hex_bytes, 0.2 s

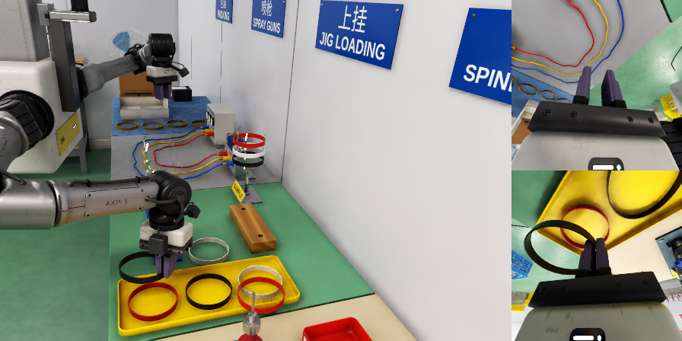R -158 531 662, -2 99 -11, 97 0 -23, 4. L -311 334 1364, 0 100 -1, -66 0 -75, 20. Camera 623, 2 41 91, 100 -6 0

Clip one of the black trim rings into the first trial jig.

8037EB5C67F081185EFF1800800800800800800C8A
